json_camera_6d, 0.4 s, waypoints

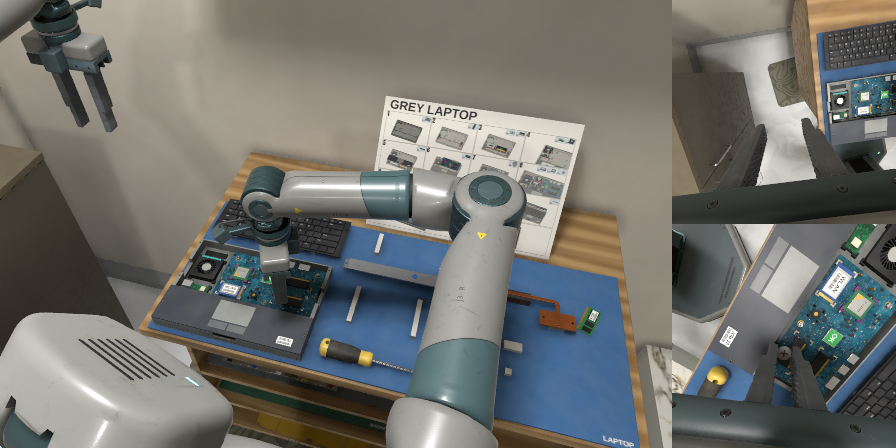R -109 134 991, 1 70 71, -16 -70 70, 18. L -449 -192 946, 0 70 71, 96 19 -19, 50. Base. Camera 1696, 0 -70 -72
{"right": {"position": [-0.109, 0.134, 0.991], "rotation": [-0.987, 0.121, -0.106, -0.161, -0.699, 0.697], "gripper": 0.018}, "left": {"position": [-0.449, -0.192, 0.946], "rotation": [0.275, -0.688, 0.672, 0.961, 0.194, -0.195], "gripper": 0.050}, "base": [0.000, 0.000, 0.000]}

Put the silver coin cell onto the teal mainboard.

{"right": {"position": [-0.173, 0.121, 1.023], "rotation": [-0.965, -0.182, 0.188, 0.262, -0.693, 0.672], "gripper": 0.012}, "left": {"position": [-0.449, -0.192, 0.946], "rotation": [0.275, -0.688, 0.672, 0.962, 0.194, -0.195], "gripper": 0.050}, "base": [0.000, 0.000, 0.000]}
